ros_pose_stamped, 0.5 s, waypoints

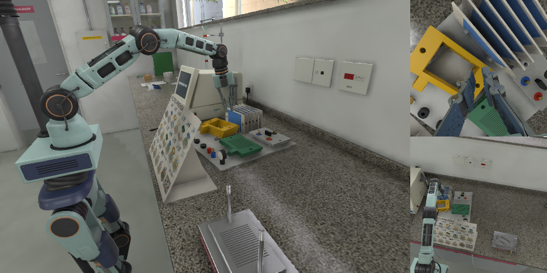R 720 168 154, 18 2 -98, 94 -30 17, 15. Base. Camera 268 -865 498, 27 87 -41, 95 -32 -7
pose: {position: {x: 0.7199, y: 0.1679, z: 0.1539}, orientation: {x: 0.802, y: 0.590, z: 0.080, w: 0.044}}
gripper: {position: 0.0155}
base: {forward: 0.0000, left: 0.0000, turn_left: 0.000}

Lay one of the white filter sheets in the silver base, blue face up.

pose: {position: {x: 0.7558, y: 0.1855, z: 0.1614}, orientation: {x: 0.646, y: 0.751, z: 0.106, w: 0.087}}
base: {forward: -0.0001, left: 0.0000, turn_left: 0.000}
